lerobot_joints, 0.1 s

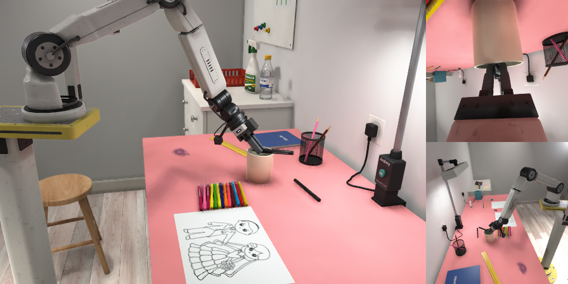R joints -37 60 94 84 -32 -39, 605 245 106, 65 -17 -74, 27 96 1, 11. Camera 529 -781 502, -6 94 -35, 100 6 1
{"j1.pos": -36.7, "j2.pos": 60.3, "j3.pos": 94.0, "j4.pos": 84.0, "j5.pos": -32.0, "j6.pos": -39.2, "grip.pos": 17}

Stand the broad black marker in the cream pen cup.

{"j1.pos": -36.7, "j2.pos": 60.5, "j3.pos": 94.1, "j4.pos": 84.0, "j5.pos": -31.8, "j6.pos": -39.2, "grip.pos": 10}
